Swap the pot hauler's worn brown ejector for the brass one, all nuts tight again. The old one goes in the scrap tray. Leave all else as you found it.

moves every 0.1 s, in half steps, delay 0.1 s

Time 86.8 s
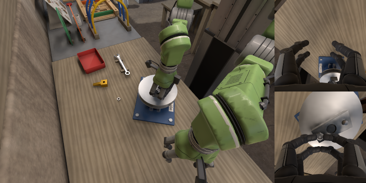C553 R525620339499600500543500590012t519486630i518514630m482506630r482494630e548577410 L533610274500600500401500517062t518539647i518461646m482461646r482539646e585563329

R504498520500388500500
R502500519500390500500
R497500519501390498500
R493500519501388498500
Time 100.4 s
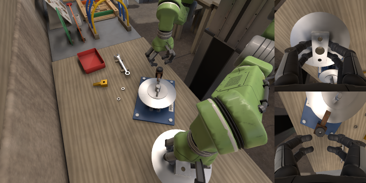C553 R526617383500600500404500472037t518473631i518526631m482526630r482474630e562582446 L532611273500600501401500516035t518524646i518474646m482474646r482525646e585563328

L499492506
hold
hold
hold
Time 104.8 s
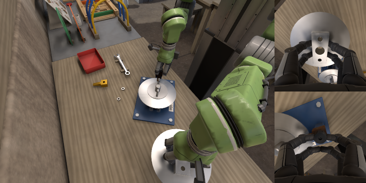C553 R532626378500600500522500598023t519481631i518520631m482506630r482494630e561581448 L532610274500600501401500516035t518524646i518474646m482474646r482525646e585563328

R500500522500380500500i501486493e509496513
R496498521500380500500i501486493e508498511
R492498521500382500500i501487494m500489493r500511493
R489500517500382500500t500504498i501493497m500494497r500506497
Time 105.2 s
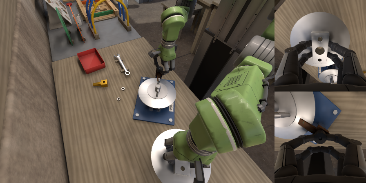C553 R531626382500600500439500579023t518481631i518519631m482506630r482494630e563580450 L532610274500600501401500516035t518524646i518474646m482474646r482525646e585563328

R487500513499382502500t501500500i500500501m500499500r500501500
R494498508500442500500t500499500i500501500m500501500r500499500
R504496500500536500500t500498500i500501500m500502500r500498500
R513498493500596500500i500502499m500502499r500498499
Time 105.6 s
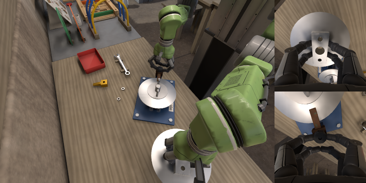C553 R530626383500600500415500553026t518479631i518521631m482507631r482492630e564580450 L532610274500600501401500516035t518524646i518474646m482474646r482525646e585563328

R514498489500616500500t500497499i500503499m500503499r500497499
R511498487500618500500t500492499i500509499m500514500r500486500
R507498486499618502500t500490501i500510500m500517501r500483501
R504500484499620502500t500496501i500506501m500514501
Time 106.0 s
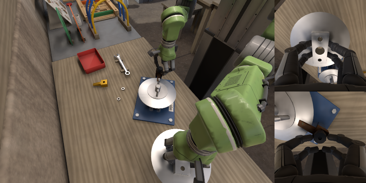C553 R532626379499600500495500600045t518470631i518530630m482521631r482479630e562581449 L532610274500600501401500516035t518524646i518474646m482474646r482525646e585563328

R499500484500620500500t500502500i500501500
R496498487498620499500t500504499i500497500
R492498489498618499500i500495500
R489498490500618500500
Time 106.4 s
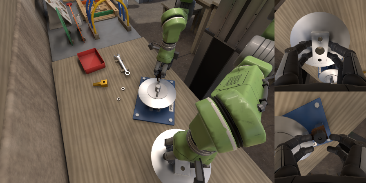C553 R530626376500600500574500567038t518473630i518527631m482525631r482474631e560582445 L532610274500600501401500516035t518524646i518474646m482474646r482525646e585563328

R487500491500618500500t500501500
R484500496500618500500
R484498501500618500500
R484498505500618500500
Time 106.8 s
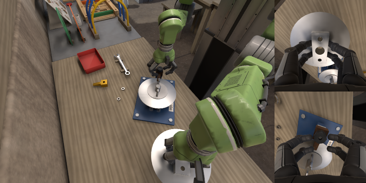C553 R527626375500600500600500498036t518474630i518526631m482526631r482474631e559582442 L532610274500600501401500516035t518524646i518474646m482474646r482525646e585563328

R486500506499618502500
R486500511499618502500
R488500514500618500500
R491498518500618500500
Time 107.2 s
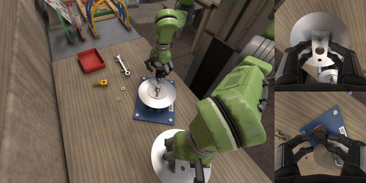C553 R524626376500600500563500422036t518474630i518526631m482526631r482474631e560583442 L532610274500600501401500516035t518524646i518474646m482474646r482525646e585563328

R495498520500618500500i500499500m500499500r500501500
R498500521500618500500t500504500i500495500m500495500r500505500
R501500521500618500500t500505500i500495500
R506498519500618500500i500495500m500495500r500505500
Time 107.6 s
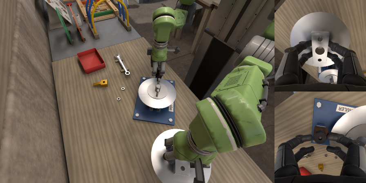C553 R523626380500600500470500405028t518478631i518522631m482521631r482478631e562582444 L532610274500600501401500516035t518524646i518474646m482474646r482525646e585563328

R509498518499618502500t500503500i500500499m500495500r500505500
R512500517499618502500i500501500m500495500r500505500
R515502514500618500500t500498500m500495500r500505500 Lt500463480i500553465
R513502509500588500500m500495500r500505500
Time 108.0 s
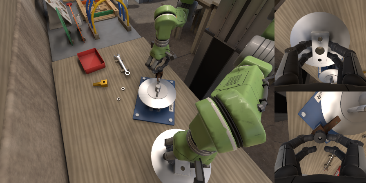C553 R526626383500600500409500459029t518478631i518523631m482516631r482484631e563582448 L532610274500600501401500516035t518524646i518474646m482474646r482525646e585563328

R506502505500542500500m500495500r500505500
R503500504m500495500r500505500
Rm500495500r500505500
Rm500495500r500505500
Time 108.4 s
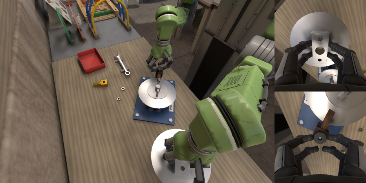C553 R526626383500600500405500469030t518477631i518523631m482510631r482490631e564582448 L532610274500600501401500516035t519524646i518474646m482474646r482525646e585563328

Rm500495500r500505500
Rm500495500r500505500
Rt500507499i500494498m500496497r500504497
Rt500506500i500497500m500497499r500503499
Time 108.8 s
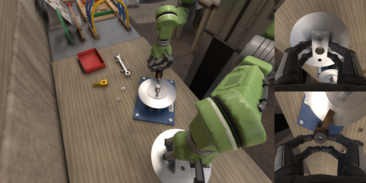C553 R526626384500600500405500468028t518478630i518522631m482506631r482493631e564582448 L532610274500600501401500516035t519524646i518474646m482474646r482525646e585563328

Ri500499500
Rt500504498i500495498m500495497r500505497
R496500500500470500500t500507496i500490495m500490494r500510494
R489500495500422500500t500510495i500486493m500487491r500513491
R487498491500392500500
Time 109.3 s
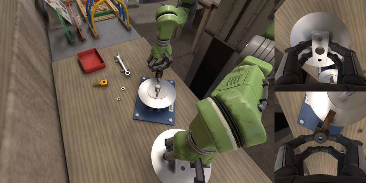C553 R525626383500600500411500454024t518481630i518521630m482506630r482494630e563582447 L532610274500600501401500516035t519524646i518474646m482474646r482525646e585563328

R488498487500382500500m500486492r500513492
R492498485500382500500t500510495
R496498485498382499500i500487494
R502498483498380499500
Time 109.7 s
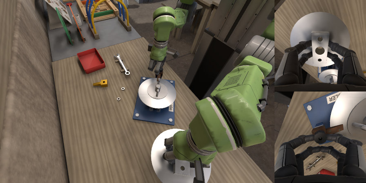C553 R523626380500600501477500403024t518481631i518520630m482505631r482494631e561582444 L532610274500600501401500516035t519524646i518474646m482474646r482525646e585563328

R505498482500380500500
R510498485500382500500
R513498487500382500500
R516498490500382500500
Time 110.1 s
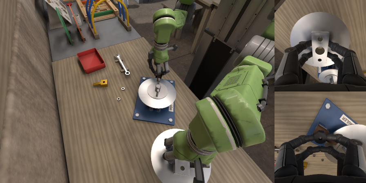C553 R524626376500600501568500427024t518481631i518521630m482505631r482494631e560582442 L532610274500600501401500516035t519524646i518474646m482474646r482525646e585563328

R519498494498382499500
R520498496498382499500e499504502
R521498502500380500500e499504506
R521498506500382500500e501500507
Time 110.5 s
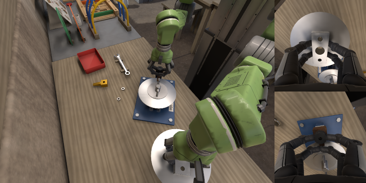C553 R527626375500600500600500505024t518481631i518521630m482505631r482494631e559582443 L532611274500600501401500516035t519524646i518474646m482474646r482525646e585563328

R520498510500382500500e504496511
R518498513500382500500e504496513
R516498517500382500500e505496516
R512498520500382500500e505496516
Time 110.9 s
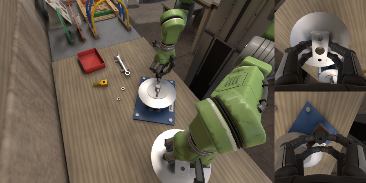C553 R531626376500600500568500573023t518481631i518520630m482505631r482494631e560582446 L532610274500600501401500516035t519524646i518474646m482474646r482525646e585563328

R509498522500382500500e507496517
R504498522500382500500e508496515
R500500522500382500500e509494513
R495498522500382500500e508496511
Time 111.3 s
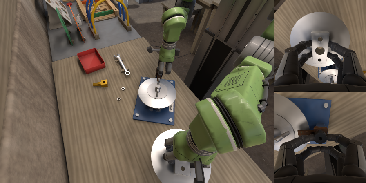C553 R532626379500600500488500599023t518481631i518521630m482505631r482494631e562581449 L532610274500600501401500516035t519524646i518474646m482474646r482525646e585563328

R492498521500382500500i499487494m500487492r500513492
R489500517500382500500t500505498i500494498m500494497r500507497
R486498515500384500500t500499500i500499500m500499500r500501500
R491498509500444500500i500501500m500501500r500499500
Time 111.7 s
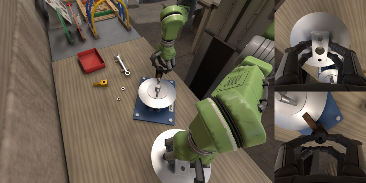C553 R530626383500600500411500546025t518480631i518521631m482506631r482494631e564580450 L532610274500600501401500516035t519524646i518474646m482474646r482525646e585563328

R504498500499536502500t500499500i500502500m500502500r500498500
R513498493499596502500t500499499i500502499m500502499r500498499
R514498489500616500500t500497499i500504499m500503499r500497499
R511498487500620500500t500492500i500508500m500513500r500487500
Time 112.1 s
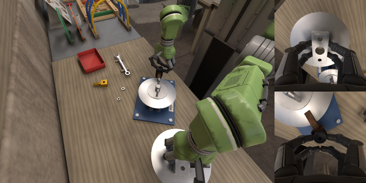C553 R531626382500600500444500583030t518478631i518523630m482508631r482491631e563580450 L532610274500600501401500516035t519524646i518474646m482474646r482525646e585563328

R507498486500620500500t501490500i500509501m500518500r500483500
R504498484498618499500t501496500i500505500
R501500485500618500500t500502500i500501500
R496498487500618500500t500504500i500498500
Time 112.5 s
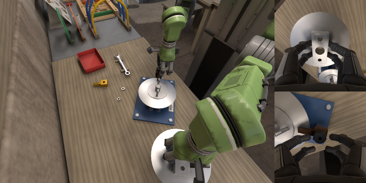C553 R532626378500600500528500596044t518471631i518530631m482525631r482475631e561581447 L532610274500600501401500516035t519524646i518474646m482474646r482525646e585563328

R493500487500618500500i500496500
R489498490500618500500i500496500
R486498493500620500500
R484500496499618502500
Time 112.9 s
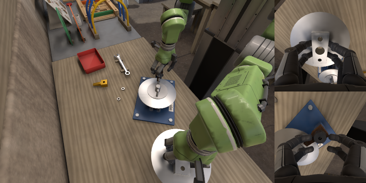C553 R530626375500600500586500550038t518474631i518527631m482526631r482474631e560582443 L532610274500600501401500516035t519524646i518474646m482474646r482525646e585563328

R485500499499618502500
R484498505500618500500
R483498507500618500500
R486500511500618500500
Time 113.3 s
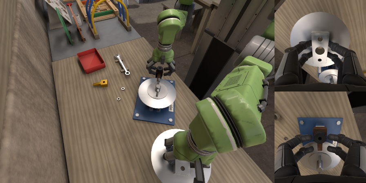C553 R525626375500600500590500456037t518474631i518526631m482526631r482474631e559583442 L532610274500600501401500516035t519524646i518474646m482474646r482525646e585563328

R488500514499618502500
R491498518499618502500
R495498520500618500500m500499500r500501500
R498498521500618500500t500505500i500495500m500495500r500505500
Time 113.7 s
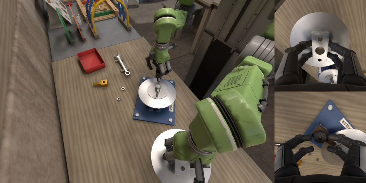C553 R523626378500600500534500406037t518474631i518526631m482526631r482474631e560583443 L532610274500600501401500516035t519524646i518474646m482474646r482525646e585563328

R501500521500618500500
R505500521500618500500i500495500m500495500r500505500
R511500519500618500500t500503500i500495500m500495500r500505500
R514500516499618502500i500501500m500495500r500505500
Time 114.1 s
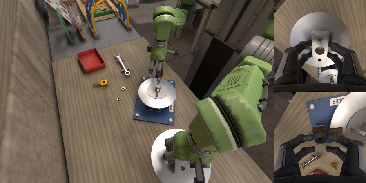C553 R524626382500600500441500419027t518479631i518521631m482520631r482480631e562582446 L532610274500600501401500516035t519524646i518474646m482474646r482525646e585563328

R515502514499618502500t500503500i500501500m500495500r500505500
R513502511500588500500t500498500m500495500r500505500
R506500505500542500500m500495500r500505500
Rm500495500r500505500
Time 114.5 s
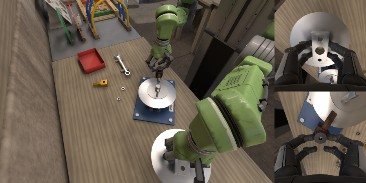C553 R526626384500600500405500468029t518478631i518523631m482514631r482486631e564582448 L532610274500600501401500516035t519524646i518474646m482474646r482525646e585563328

Rm500495500r500505500
Rm500495500r500505500
Rm500495500r500505500
Rm500495500r500505500
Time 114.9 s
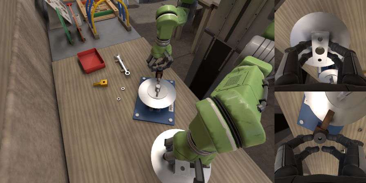C553 R526626383500600500405500468030t518477631i518523631m482509631r482491631e564582448 L532610274500600501401500516035t519524646i518474646m482474646r482525646e585563328

Rt500506498i500495498m500497498r500503498
Rt500510497i500490496m500493495r500507495
Rt500512496i500486494m500489492r500511492
Ri500486494
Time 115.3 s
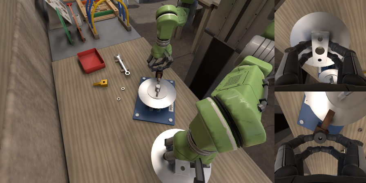C553 R526626383500600500405500468025t518480631i518521631m482506630r482494630e564582448 L532610274500600501401500516035t519524646i518474646m482474646r482525646e585563328

R496498500498470499500t500509495
R488500496498424499500
R487500491500392500500
R490498488499384502500
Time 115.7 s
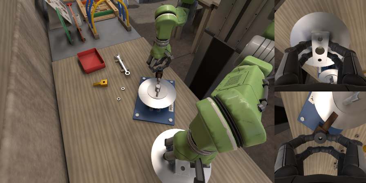C553 R525626383500600500423500437024t518481631i518521630m482506630r482494629e563582446 L532610274500600501401500516035t519524646i518474646m482474646r482525646e585563328

R494498486500382500500
R496498485500380500500
R501498485500380500500
R505498485500382500500
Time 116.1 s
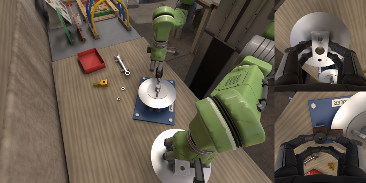C553 R523626379500600500499500400024t518481631i518521630m482506630r482494629e561582443 L532610274500600501401500516035t519524646i518474646m482474646r482525646e585563328

R510498485500382500500
R513498487500382500500
R516498490500382500500
R519498494500382500500
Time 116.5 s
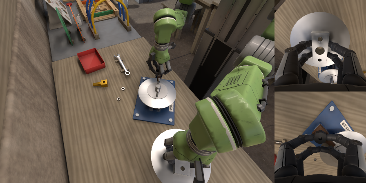C553 R525626376500600501582500443024t518481631i518521630m482506630r482494629e559582442 L532610274500600501401500516035t519524646i518474646m482474646r482525646e585563328

R520498496498380499500
R521498502498382499500 Lt500463481m500553465
R521498506500382500500
R520498510500382500500
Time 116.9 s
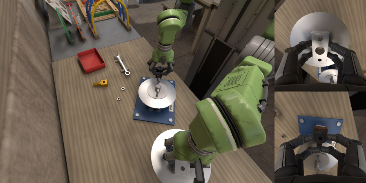C553 R529626375500600500596500527024t518480631i518520630m482506630r482494629e560581443 L532610274500600501401500516035t519525646i518474646m482474646r482525646e585563328

R518498513500382500500
R514498516500382500500
R511498519500382500500
R507498521500382500500
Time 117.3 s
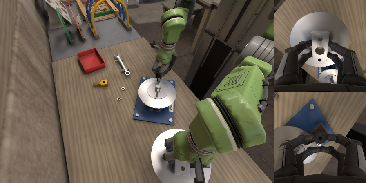C553 R531626377500600500541500591024t518481631i518520631m482506630r482494629e561580447 L532610274500600501401500516035t519525646i518474646m482474646r482525646e585563328

R504498522500382500500
R500498522498382499500
R496498521498382499500
R493498519499382502500i500488495
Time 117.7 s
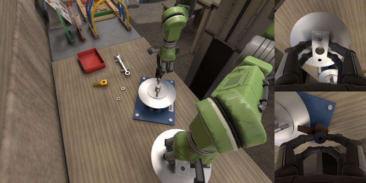C553 R532626381500600500456500590024t518481631i518520631m482506630r482494629e563577450 L532610274500600501401500516035t519525646i518474646m482474646r482525646e585563328

R489498517499382502500t500504498i500494497m500495497r500505497
R487498513500382500500t500499500i500499500m500499500r500501500
R492498507500444500500i500501500m500501500r500499500
R504496500500536500500t500499500i500501500m500502500r500498500
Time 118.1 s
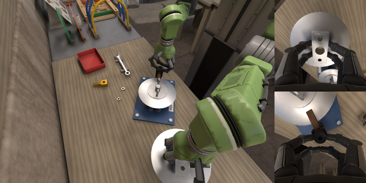C553 R529626383500600500409500541026t518479631i518521631m482507630r482493630e564575451 L532610274500600501401500516035t519525646i518474646m482474646r482525646e585563328

R514496494500598500500t500498500i500502500m500502500r500498500
R514498489499618502500t500497500i500504500m500503500r500497500
R511500487500620500500t500493499i500510499m500514500r500486500
R507500486500618500500m500517500r500483500
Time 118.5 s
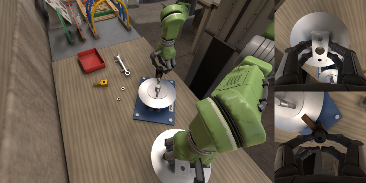C553 R532625381500600500464500593036t518475631i518526631m482512630r482488630e563577450 L532610274500600501401500516035t519525646i518474646m482474646r482525646e585563328

R504498484500618500500t500499500i500504500
R501498485500618500500i500499500
R496500487500618500500t500502500i500496500
R493500487500618500500i500496500
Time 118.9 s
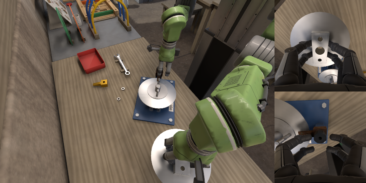C553 R532625377500600500538500593041t518473631i518530630m482525630r482475630e561579446 L532610274500600501401500516035t519525646i518474646m482474646r482525646e585563328

R487498489499620502500
R486498493499618502500
R486498497498618499500
R484498501498618499500
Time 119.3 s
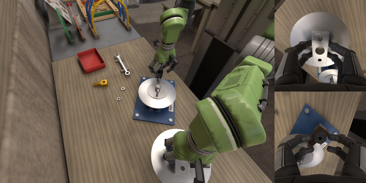C553 R529625375500600500595500530037t518474630i518526630m482526630r482475630e560581443 L532610274500600501401500516035t519525646i518474646m482474646r482525646e585563328

R483500503500618500500
R485500508500618500500
R486498511500618500500
R488498514500618500500
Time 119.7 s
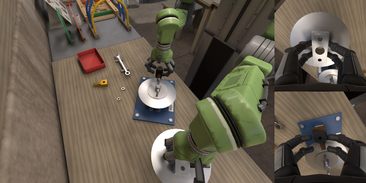C553 R525625375500600500584500446037t518474630i518526630m482526630r482475630e560582442 L532610274500600501401500516035t519525646i518474646m482474646r482525646e585563328

R491500518500618500500
R495500520500618500500
R499500520500618500500t500505500i500495500m500495500r500504500
R501498521500618500500
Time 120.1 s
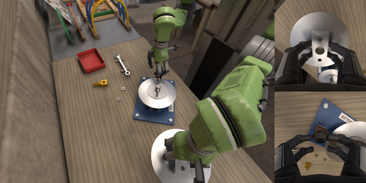C553 R523625379500600500502500400035t518475631i518525630m482525630r482475630e561582444 L532610274500600501401500516035t519525646i518474646m482474646r482525646e585563328

R505498521500618500500i500495500r500504500
R509500518500618500500t500502500i500495500m500495500r500504500
R512500515500618500500t500502500i500498500r500504500
R515502514500618500500t500498500i500501500m500495501r500504501
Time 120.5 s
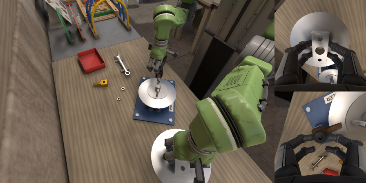C553 R524625382500600500432500426027t518478631i518521631m482519630r482480630e563582447 L532610274500600501401500516035t519525646i518474646m482474646r482525646e585563328

R513502511500588500500i500501500m500495501r500504501
R506502505500540500500t500498500m500495500r500505500
R503500504500510500500m500494500r500505500
Rm500494500r500505500
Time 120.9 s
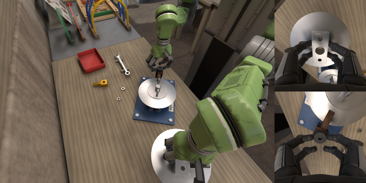C553 R526626383500600500405500468030t518476631i518522631m482514631r482485631e564582448 L532610274500600501401500516035t519525646i518474646m482474646r482525646e585563328

Rm500495500r500505500
Rm500494500r500505500
Rm500495500r500505500
Rr500505500
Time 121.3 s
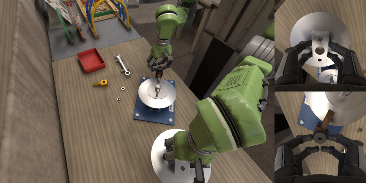C553 R526626383500600500405500468030t518476631i518522631m482507631r482491631e564582448 L532610274500600501401500516035t519525646i518474646m482474646r482525646e585563328

Rt500506499i500497499m500497498r500502499
Rt500509498i500491497m500493495r500507496
Rt500508500i500495500m500498499r500503499
R499498502500486500500t500504499i500497499m500496498r500504498
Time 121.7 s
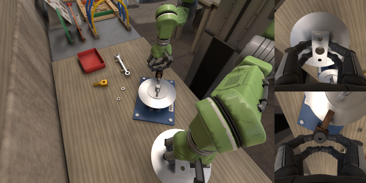C553 R526626383500600500405500468025t518480631i518521631m482505631r482493631e564582448 L532610274500600501401500516035t519525646i518474646m482474646r482525646e585563328

R492500498500442500500t500507497i500492496m500491495r500509495
R487500494500400500500t500510494i500486492m500487491r500513491
R487500489500384500500t500509495
R491498487500382500500i500487494r500512492
